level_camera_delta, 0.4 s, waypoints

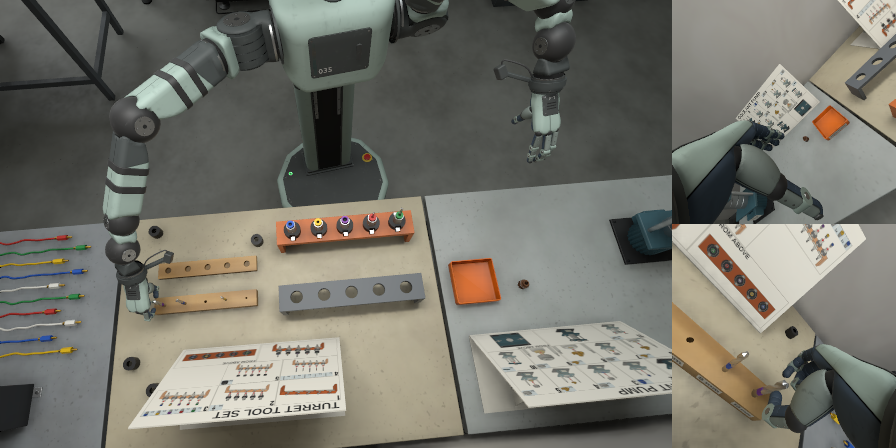R -476 1013 143, 0 100 0, -2 0 -100, 13, tips 14 21 90, 14 57 92, 6 37 62, -9 34 55. L 412 732 461, 0 100 0, -23 0 97, 81, tips 13 10 103, 18 -89 104, 3 -89 105, -11 -90 102. Base. Camera 1087, 0 94 34, 100 0 0

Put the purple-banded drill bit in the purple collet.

R501503500500500500500t500500500i500500499m500500500r500500500 L500500500500500500500 B500500500
